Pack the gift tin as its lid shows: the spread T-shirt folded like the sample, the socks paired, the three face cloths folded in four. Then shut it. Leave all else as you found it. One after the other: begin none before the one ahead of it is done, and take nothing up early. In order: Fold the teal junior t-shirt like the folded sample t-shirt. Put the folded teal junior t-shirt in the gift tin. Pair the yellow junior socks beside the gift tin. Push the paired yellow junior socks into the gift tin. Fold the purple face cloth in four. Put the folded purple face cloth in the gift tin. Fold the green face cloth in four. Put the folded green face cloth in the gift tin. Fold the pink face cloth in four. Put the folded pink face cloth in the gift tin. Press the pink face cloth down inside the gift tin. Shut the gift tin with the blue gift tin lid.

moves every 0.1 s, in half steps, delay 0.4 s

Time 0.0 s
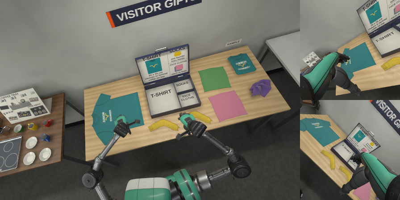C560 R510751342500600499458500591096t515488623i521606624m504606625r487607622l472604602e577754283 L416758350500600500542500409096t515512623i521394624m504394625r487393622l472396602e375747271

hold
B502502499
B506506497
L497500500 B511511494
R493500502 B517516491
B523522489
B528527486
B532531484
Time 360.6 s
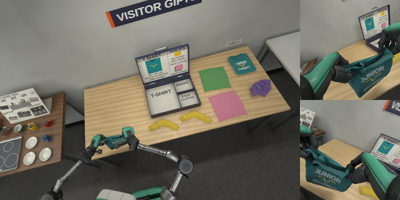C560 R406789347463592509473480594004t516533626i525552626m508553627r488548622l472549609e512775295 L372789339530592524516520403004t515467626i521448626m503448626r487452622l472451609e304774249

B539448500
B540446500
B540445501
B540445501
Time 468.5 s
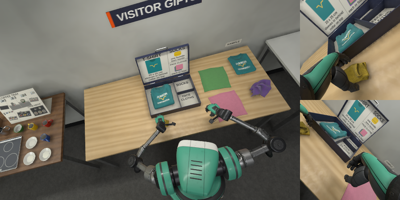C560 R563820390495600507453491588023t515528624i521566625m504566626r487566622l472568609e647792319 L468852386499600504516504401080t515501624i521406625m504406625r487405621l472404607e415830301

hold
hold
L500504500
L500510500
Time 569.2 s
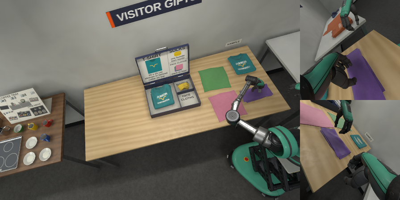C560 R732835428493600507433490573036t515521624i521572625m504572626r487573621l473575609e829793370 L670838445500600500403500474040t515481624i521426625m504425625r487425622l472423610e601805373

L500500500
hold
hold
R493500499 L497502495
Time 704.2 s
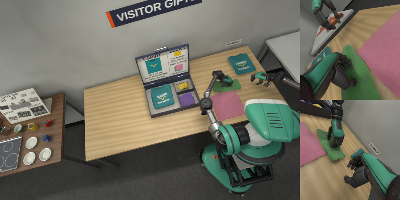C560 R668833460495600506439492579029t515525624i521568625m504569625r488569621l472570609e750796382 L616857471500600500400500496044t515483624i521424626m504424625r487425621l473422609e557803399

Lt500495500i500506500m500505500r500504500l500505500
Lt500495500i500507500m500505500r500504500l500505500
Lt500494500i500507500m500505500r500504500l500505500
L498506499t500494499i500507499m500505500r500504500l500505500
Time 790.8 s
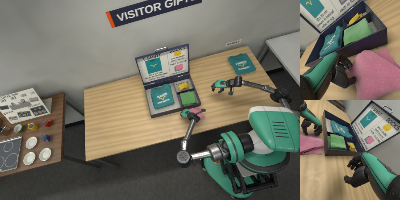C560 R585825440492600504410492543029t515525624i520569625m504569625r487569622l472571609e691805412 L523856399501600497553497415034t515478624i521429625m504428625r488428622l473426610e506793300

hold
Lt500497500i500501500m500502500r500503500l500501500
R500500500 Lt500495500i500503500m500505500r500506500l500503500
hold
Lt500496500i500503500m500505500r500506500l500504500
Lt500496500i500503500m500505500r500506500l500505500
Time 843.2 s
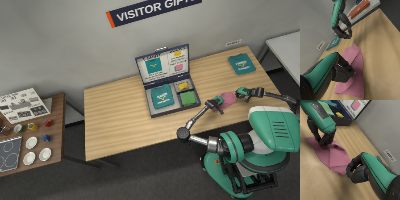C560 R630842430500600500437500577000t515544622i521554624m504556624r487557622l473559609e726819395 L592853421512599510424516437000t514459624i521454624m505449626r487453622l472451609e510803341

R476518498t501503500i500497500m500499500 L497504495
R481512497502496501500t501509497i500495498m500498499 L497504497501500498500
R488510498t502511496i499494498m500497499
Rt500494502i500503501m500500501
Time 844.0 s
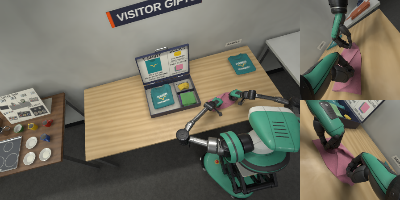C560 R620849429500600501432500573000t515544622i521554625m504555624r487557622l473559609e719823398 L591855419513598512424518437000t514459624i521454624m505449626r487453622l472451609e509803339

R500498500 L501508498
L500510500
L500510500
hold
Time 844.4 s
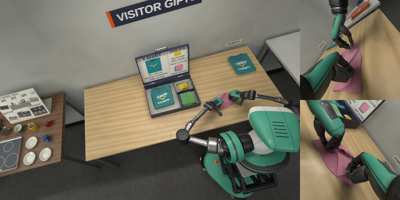C560 R620849429500600501432499573004t515537624i521556625m504556625r487557622l473559609e719823398 L591855419513598512424518437000t514459624i521454624m505449626r487453622l472451609e509803339

hold
hold
R499502502
R497506500
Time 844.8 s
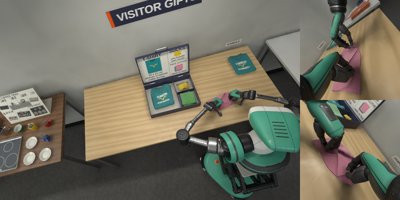C560 R620849429500600501432499573004t515537624i521556625m504556625r487557622l473559609e719823398 L591856419513598512424518437000t514459624i521454624m505450626r487453621l472451609e509804339

R494510501
R492512501
R492514501
R492516501
R493514502
R494512501
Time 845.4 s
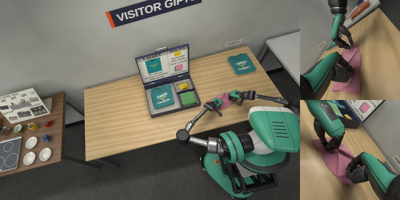C560 R619851429500600501432499573004t515537624i521556625m504556625r487557622l473559609e718824398 L591856419513598512424518437000t514459624i521454624m505450626r487453621l472451609e509804339

R496510499
R497506500
hold
R499500502
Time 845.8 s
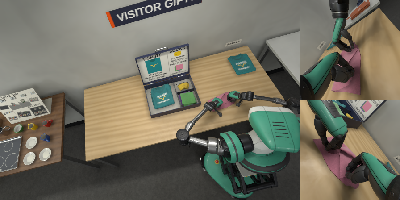C560 R617854429500600501432499573004t515537624i521556625m504556625r487557622l473559609e717826398 L591856419513598512424518437000t514459624i521454624m505450626r487453621l472451609e509804339

hold
hold
R500504500
R500510500
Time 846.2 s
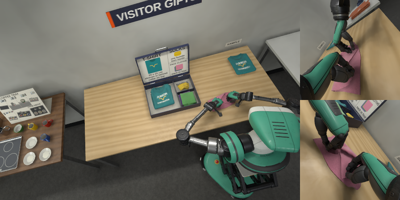C560 R617855429500600501432499573004t515537624i521556625m504556625r487557622l473559609e717826398 L591856419513598512424518437000t514459624i521454624m505450626r487453621l472451609e509804339

R500512500
R500510500
R500508500
hold
hold
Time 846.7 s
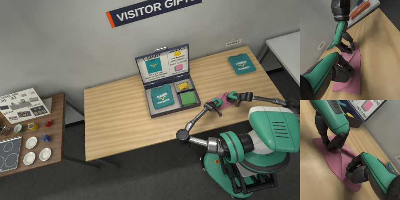C560 R617856429500600501432499573004t515537624i521556625m504556625r487557622l473559609e717827397 L591856419513598512424518437000t514459624i521454624m505450626r487453621l472451609e509804339

R506508499t500501500
R511508499i500501500
R516506500m499501501
R517506501
R517508501t499498501
R517508501498500499500
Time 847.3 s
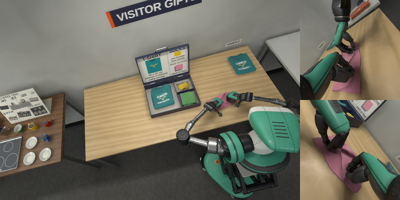C560 R617856429499600501432499573003t515538624i521556625m504556625r487557622l473559609e718827397 L591856419513598513424518437000t514459624i521454624m505449626r487453621l472451609e509804339

R517506501t498496501
R517508501
R517508501t498495501i499499500m501500500
R518506500
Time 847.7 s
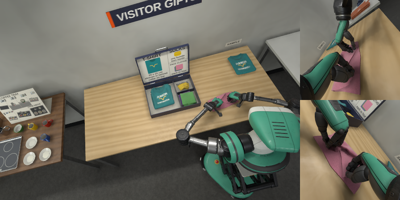C560 R620856429499600501432498573002t516540624i521557626m503557626r487557622l473559609e720826395 L591856419514598513424518437000t514459624i521454624m505449626r487453621l472451609e509804339

R520508501i500498500
R518508500t498496500m500499499
R517506501t498495500e515490494
R517506501i500498499m500498499
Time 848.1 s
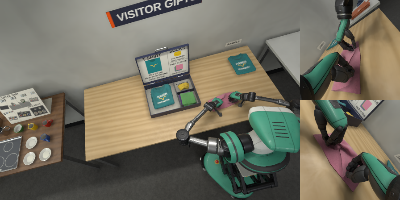C560 R622856429499600501432499573004t516539624i521557626m504557626r487557622l473559609e723825394 L591856419514598513424518437000t514459624i521453624m505449626r487453621l472451609e509804339

Rt498496501
Rt499498500i500497499m499500500r500499500l500499500
Rt500504499i500496499r500494500l500494500
R504506501t501509497i499494498m500499499
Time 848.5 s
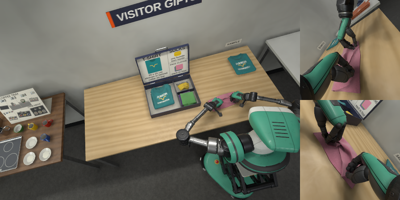C560 R625856429499600501432499573005t515537624i521557626m504557625r487557622l473559609e726824393 L592856419514598513424518437000t514459624i521453624m505449626r487453621l472451609e509804339

Rt501512496i499493497m500498499
Rt501509497i499494498
Rm500499500
Rt501503499
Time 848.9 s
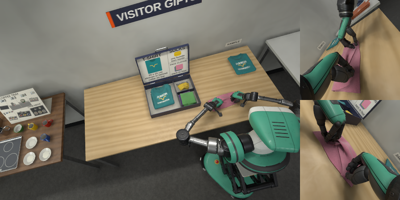C560 R626856429499600501432499573003t515537623i521555625m504556625r487553622l472555609e726823393 L592856419514598513424518437000t514459624i521453624m505449626r487453621l472451609e509804339

Rt501502500i500497499 Lt505471486
Rt501501500 L497506497500500497500t503479490i499508496m500505496r500495501l499496501
Rt501501500i500497499 L494504495501500496500t502499497i500491501m499491499r499484501l498485502
Rt501499501i500498500m500500501l500499500 L491502495501500496500t501517501i501480502m500484500r500477501l499477501
Rt501498501m500501501 L491500495503500497500t500523501i501477500m500481500r500479500l501479499
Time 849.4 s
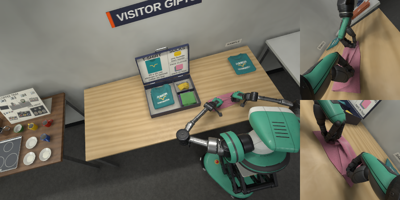C560 R626857429499600501432499573000t515544622i521553625m504555624r487551622l473553609e726823393 L592856419514598513424518437000t514459624i521453624m505449626r487453621l472451609e509804339

Rt501498501i500499500r500499500 L493500496504500495500t500520502i500479500m500484500l502489498
Rt501498501r500498500l500499500 L495498496504500495500i499484498m500487499l501494499
Rt501498501 L495498496504500495500i500496500m500495500
Rt501497501 L495498496504500495500t500504500i500501500m500501500
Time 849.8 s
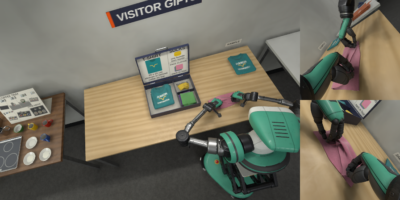C560 R626857429499600501432499573000t514542623i521552625m504554624r487551622l472552609e726823393 L590857418516598514425521437021t515471624i521436626m504434625r487432622l471430610e508804336

L495500496504500495500t500504500i500504501
Ri500501500 L495500496504500495500t500497500i500499500m500499500r501501499l500502500
Rt500497501 L497498497504500495500t500491499i500501500m500499500
L497498497504500495500t501488498i500503499m500501500
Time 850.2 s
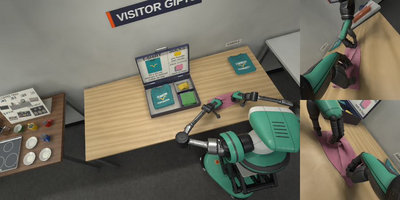C560 R626857429499600501432499573000t515542623i521552625m504554624r487549622l472551609e726823393 L589856418520597517426526438040t515479624i521424625m504424625r487427622l472424609e507804333

L497498497502500494500m500502500
L497498497502500494500t500497500i500502500r500502500l500502500
L496498499504500495500t499511502i500499501m500501500r500498500l500498500
L496498499504500495500
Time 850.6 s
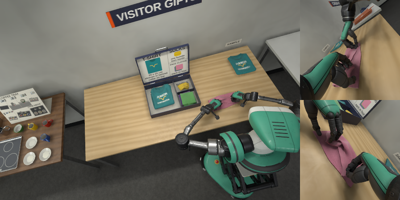C560 R626857429499600501432499573000t515541623i521552625m504554624r487549622l472551609e726823393 L589856417523595520427530439031t515472623i521426625m504424625r488428621l472426609e507803330

hold
L500500500
hold
hold
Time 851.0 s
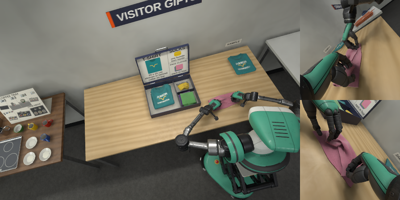C560 R626857429499600501432499573000t515541623i521552625m504554624r487549622l472551609e726823393 L588855417526594522428534440034t515476624i521427625m504426625r488427621l472425609e506803328

hold
Lt500502500
L502502501
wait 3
R501500498 L500500500503500497500
R500494500 L498502499505500494500
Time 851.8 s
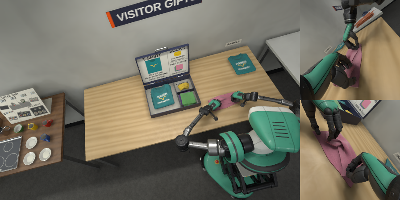C560 R626857429499600501432499573000t515541623i521552625m504554624r487549622l472551609e726823393 L588855417527594522428535440038t515479624i521427626m504426625r488426621l472424609e506804328

R497490500 L498502499506500492500
R497490500 L500502500506500492500
R497492500 Lt501502501
Rt500499500i500504500m500501500r500507500l500505500
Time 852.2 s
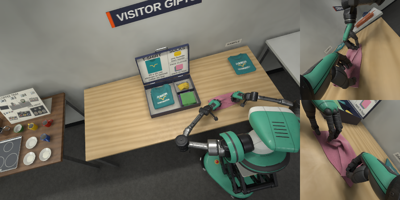C560 R626856429500600501432499573000t515540624i521552625m504555624r487549622l472551609e726823393 L588855417529593524429537441038t515480624i521427626m504426625r488426621l472424609e506804327

Rl499507500 L500504500
Rr500507500
Rl500504500
R494500501 Lt500502500
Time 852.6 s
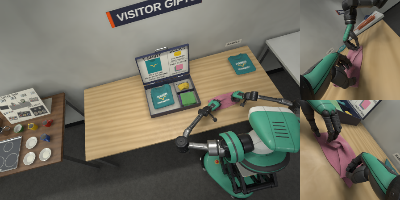C560 R625854429500600500432500573001t515538624i521553625m504556625r487550622l472552609e725823394 L588855417532591526430541442038t515480625i521427626m504426625r488426621l472424609e506804326

R487500500
R484502500 L500506500
R484502500 Lt500503500
R489504501
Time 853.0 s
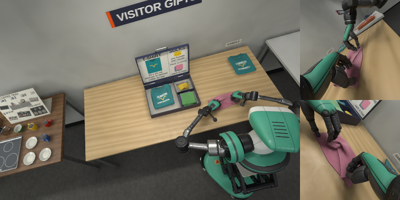C560 R625854429500600500432500573004t515538624i521557625m504556625r487557622l472559609e725823394 L588855417532591526430541442037t515479625i521427626m504426625r488426621l472424609e506804326

R494508501 L503506500
R500510500
R500510500
Lt500504500
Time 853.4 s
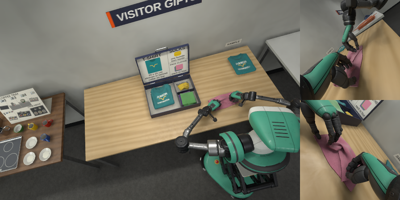C560 R622855429500600500432500573004t515538624i521557625m504556625r487557622l472559609e722824395 L588855417532591526430541442037t515479624i521427626m504426625r488426621l472424609e506804326

Ri500500501m500500501
Rt501499501
hold
Lt501504501
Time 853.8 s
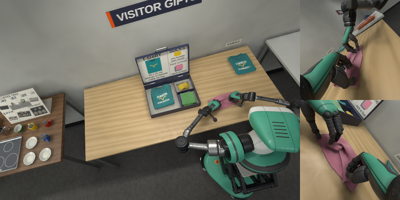C560 R622856429500600501432499573004t515538624i521556625m504556625r487557622l472559609e722825395 L588855416531591526430541442038t515479624i521427626m504426625r488426621l472424609e506804326

L500506500
Rm500501500 L500508500
Lt501504501
Ri501501500
Rt501499500m500501501
R499500502 L499500502
hold
Lt500505501
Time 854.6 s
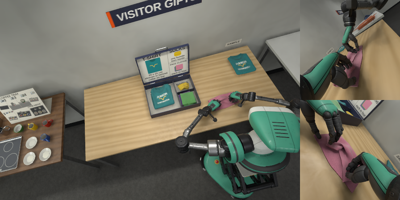C560 R622856429500600501432499573003t515538625i521556625m504556625r487557622l472559609e722825395 L588855416531591526430541442037t515479624i521427626m504426625r488426621l472424609e506804326

Ri500501500m500502500
hold
R500502500
L501506498
R500504500i499501501m500501501 L501508498t499504501
L501510498499500502500
R500506500 L501512498
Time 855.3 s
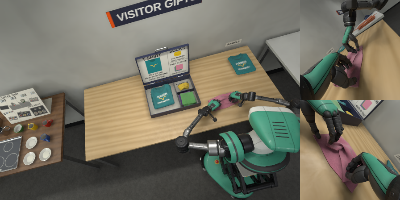C560 R622856429500600501432499573005t515537624i521556625m504557625r487557622l472559609e722825395 L588855417532591526430541442038t516480625i521427626m504426625r488426621l472424609e506804326

L503512500t499505500
R502506501498502499500i500501500 Lt500506500
hold
hold
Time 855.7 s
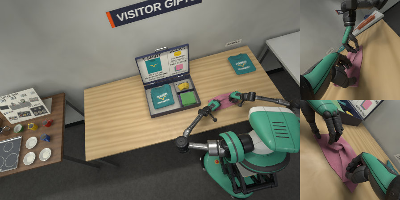C560 R622856429500600501432499573004t515537624i521556626m504557625r487557622l472559609e722825395 L588855416531591526430541442037t515479625i521427626m504426625r488426621l472424609e506804326

R506504502
R510504503m500500501 Lt501507501
R513506503
R515506504i501500499m500499500
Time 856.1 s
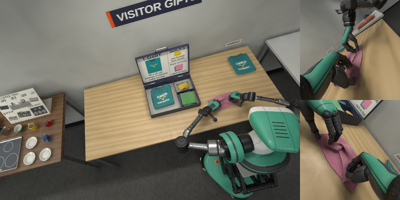C560 R622856429500600500432500574004t515538624i521556626m504557625r487557622l472559609e722825395 L588856416531592526430540441037t514479624i521427626m504426625r488426621l472424609e506804326

R516506506t499498500
R516506506
R516504506 Lt501508501
R516504506t497497501i500500501m500501500
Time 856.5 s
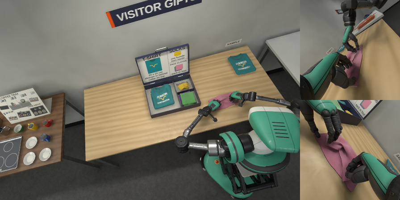C560 R624856429500600500432500574004t516538624i521557625m504556626r487557622l472559609e724824394 L588855416531592526430540441037t515479624i521427626m504426625r488426621l472424609e506804326

R516504506
R515504507
R516504508t497497501i499499500 Lt501509501
R516504506m499500500
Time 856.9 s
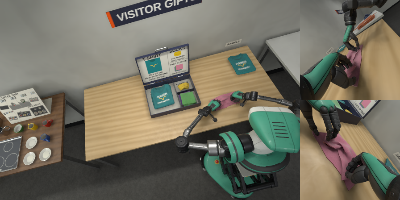C560 R626856430500600500432500574003t517539624i522557625m504556625r487557622l472559609e726824393 L588855416531591526430540442037t515479624i521427626m504426625r488426621l472424609e506804326

R512506505i499498500
hold
hold
R509504505i500499499 Lt501509501
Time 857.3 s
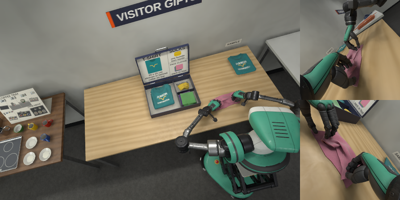C560 R629856431500600500432500574005t515537625i521557626m504557625r487557622l472559609e728823392 L588855416531591526430540442037t515479624i521427626m504426625r488426621l472424609e506804326

R513504506
R516506506m501500500 Lt501510501
R513506506500500500500
R515504507
R516504506
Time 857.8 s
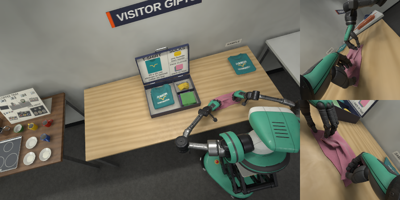C560 R630856431500600500432500574004t515537625i521556625m503556625r487557622l472559609e729822391 L588855416531591526430540442037t515479624i521427626m504426625r488426621l472424609e506804326

R516504506
R515504507
R515504507
R515504507 Lt501510501
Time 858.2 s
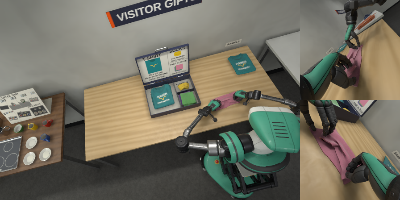C560 R632856432499600500432499574004t515538625i521556625m504556625r487557622l472559609e731821390 L588855416531591526430541442037t515479624i521427626m504426625r488426621l472424609e506804326

Rt498498500i501500500
Rm499500500
Rt499498500
Ri500501500 Lt501511500
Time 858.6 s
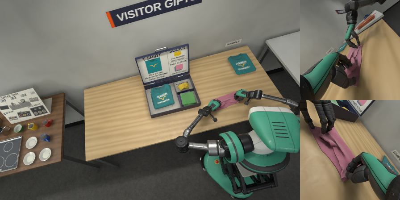C560 R635856433499600500432499574004t515537625i521556625m504556625r487557622l472559609e733820389 L588855416531591526430540442037t515479624i521427626m504426625r488426621l472424609e506804326

Ri499501500
R503506503m500501501
R503508503t500499500
hold
R503508503t501499501 Lt501510501
Ri500501501
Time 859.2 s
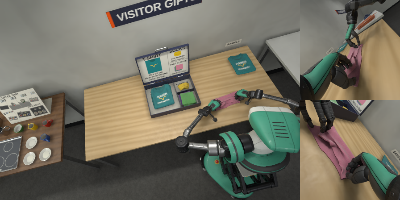C560 R635857433499600500432499573004t514537624i521556625m504556625r487557622l472559609e733820389 L588855416531591526430541442038t515480624i521427626m504426625r488426621l472424609e506804326

hold
Rm501501501 Lt501510502
L500502500497500500500
Rt501499500 L500494500495500503500
Rt501499500 L500482500494500508500
L500472500494500508500t501507500
Rt501499500m499502500 L502468501494496508500t500499500
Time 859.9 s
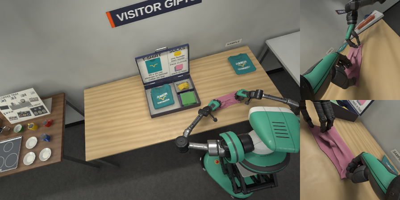C560 R635857433499600501432499574004t514537625i521556625m504556625r487557622l472559609e733820389 L588855416531592526430540441038t515480625i521427626m504426625r488426621l472424609e506804326

Ri500502500 L503470503491492508500t499493499
L505470504491488508500t499492499
L505472504491488508500t499494499
Rm500502501 L503476505492488509500
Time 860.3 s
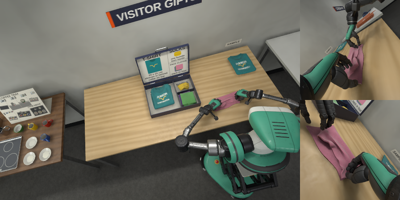C560 R635857433500600501432499574004t515537624i521556625m504556625r487557622l472559609e733820389 L588851416525594522428533439047t516488625i521427626m504426625r488426621l472424609e506802328

Rt501500500i500502501 L502478507492488509500
L503482505491488508500t500499500
Rm500502502 L505484507491488508500
L504490508494488508500
